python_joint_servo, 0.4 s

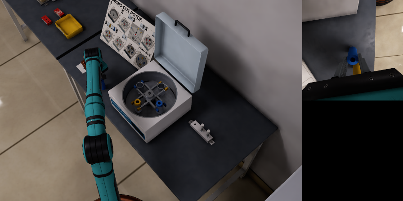R joints -93 23 78 0 79 -37, 14 826 80, 0 0 -100, -76 -64 0, 32. Base. Camera 286 -316 1709, 0 51 -86, 99 -9 -5
arm.servo_j([-1.628, 0.407, 1.355, -0.004, 1.375, -0.642])
arm.gripper.move(0.032)
base.move(0.000, 0.000, 0.000)

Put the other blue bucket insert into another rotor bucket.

arm.servo_j([-1.627, 0.401, 1.317, -0.003, 1.421, -0.644])
arm.gripper.move(0.000)
